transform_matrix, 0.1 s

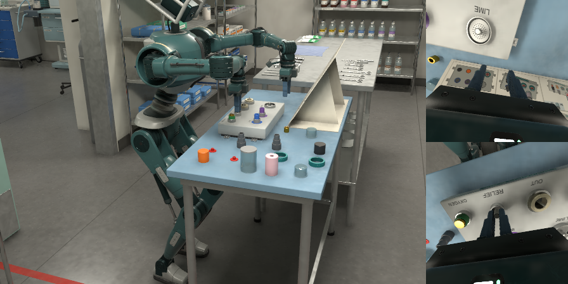R 313 6 85, 0 0 -100, 0 100 0, 11. L 480 218 114, 0 -1 -100, 0 100 -1, 46. Base. Camera 945 -1804 728, -36 85 -38, 93 37 -3
right matrix: -1.000 -0.002 0.002 0.313 -0.002 1.000 0.002 0.006 -0.002 0.002 -1.000 0.085; gripper: 0.011
left matrix: -1.000 0.003 0.003 0.480 0.003 1.000 -0.010 0.218 -0.003 -0.010 -1.000 0.114; gripper: 0.046
base: 0.000 0.000 0.000

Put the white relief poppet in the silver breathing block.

right matrix: -1.000 -0.002 0.001 0.313 -0.002 1.000 0.001 0.006 -0.001 0.001 -1.000 0.085; gripper: 0.022
